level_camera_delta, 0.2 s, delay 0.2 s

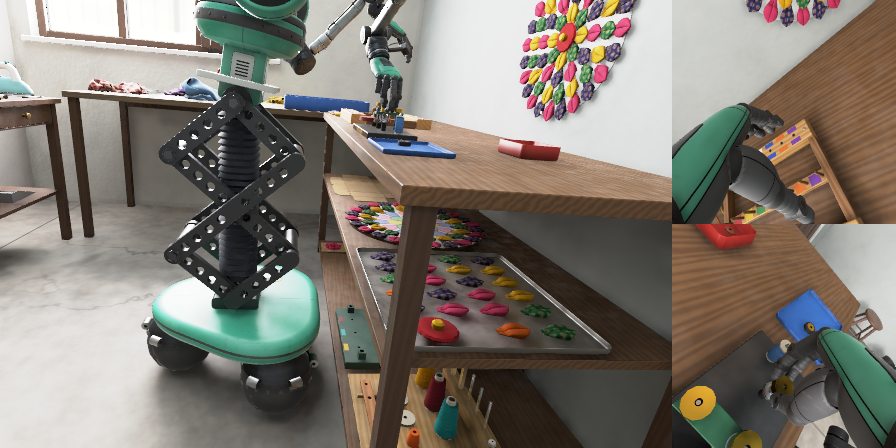R 151 33 1187, 0 100 1, 39 0 -92, 16, tips 13 30 124, 24 56 124, 4 65 126, -10 43 56, -22 42 51. L 199 -134 1588, 0 100 0, -100 0 -10, 96, tips 15 12 123, 21 -106 124, 4 -106 125, -13 -107 122, -28 -104 102. Base. Camera 916, 3 31 95, 100 -9 0

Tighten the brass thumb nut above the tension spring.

R488502502499510505487t512523492i498496498m502485493r500500500l501499500 L499499499500500500500 B500500500
